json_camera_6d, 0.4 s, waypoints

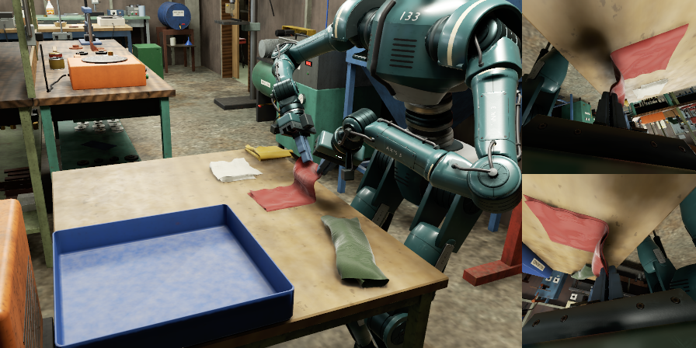R 125 -42 1278, 26 92 -29, 63 7 77, 3. L 158 -12 1205, -28 45 85, -93 -35 -12, 3. Base. Camera 518, 2 -93 -37
{"right": {"position": [0.125, -0.042, 1.278], "rotation": [-0.730, 0.389, 0.561, 0.630, 0.066, 0.774], "gripper": 0.003}, "left": {"position": [0.158, -0.012, 1.205], "rotation": [-0.239, 0.823, -0.515, -0.930, -0.346, -0.123], "gripper": 0.003}, "base": [0.000, 0.000, 0.000]}

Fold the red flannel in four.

{"right": {"position": [0.106, -0.043, 1.269], "rotation": [-0.515, 0.385, 0.766, 0.818, -0.046, 0.573], "gripper": 0.003}, "left": {"position": [0.141, -0.014, 1.194], "rotation": [0.051, 0.885, -0.463, -0.959, -0.086, -0.272], "gripper": 0.003}, "base": [0.000, 0.000, 0.000]}
